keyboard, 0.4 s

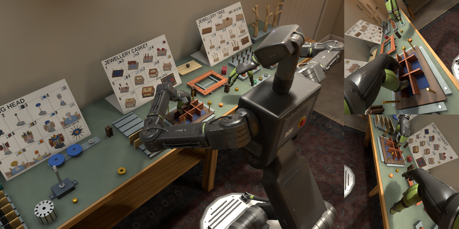R 355 997 1352, -1 100 1, -100 -1 -3, 96, tips 15 -12 123, 21 106 124, 4 106 125, -13 107 122, -28 104 102. L 53 1059 1221, 8 100 5, -65 9 -76, 20, tips 15 -23 125, 15 -72 126, 7 -44 74, -10 -40 66, -21 -39 59. Base. Camera 1125, -1 67 75, 100 1 0

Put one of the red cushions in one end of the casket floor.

L> r53 w4 k1 q13 z17
